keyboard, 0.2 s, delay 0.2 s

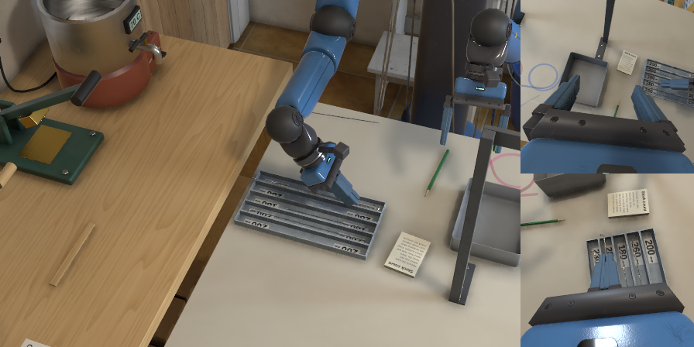R 112 1399 1158, 59 78 -23, -37 0 -93, 0. L 345 1255 1170, -17 78 -61, -96 0 27, 94. Camera 1453, -4 75 66, 100 5 0

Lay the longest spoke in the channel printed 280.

R> a1 f16 w1 i1 j2 x1
